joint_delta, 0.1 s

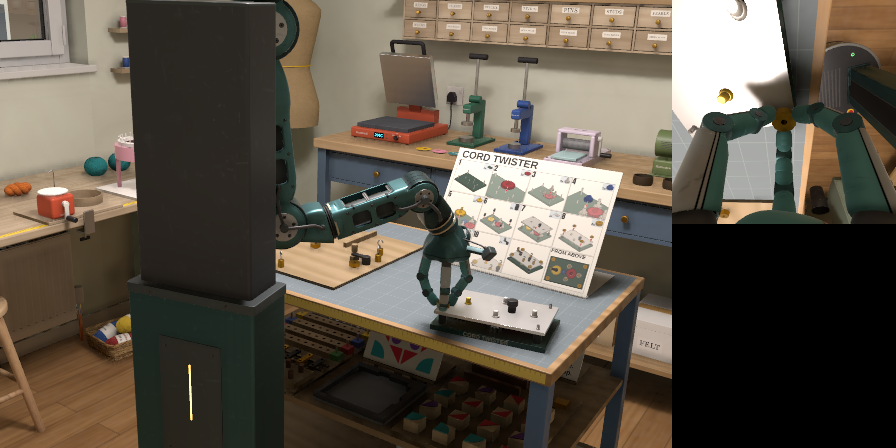R joints 55 -1 109 8 -68 168, 296 -284 60, 0 0 -100, -73 68 0, 20, tips 0 -18 152, 16 9 152, -16 9 152. Torso joints 812. Base. Camera -1104 -643 651, 88 37 -29, 40 -92 2

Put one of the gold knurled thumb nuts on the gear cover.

R501499501500501496501t500499500i501501500m499500500 B500500500
